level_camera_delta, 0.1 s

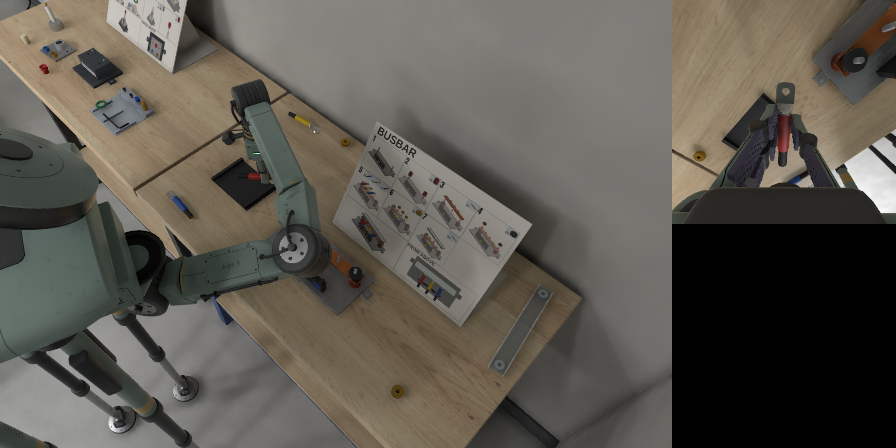R -180 972 843, 1 100 0, -4 0 -100, 17. Base. Camera 1086, 0 82 58, 100 0 0

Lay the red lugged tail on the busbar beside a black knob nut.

R503501448499465501491 B500500500
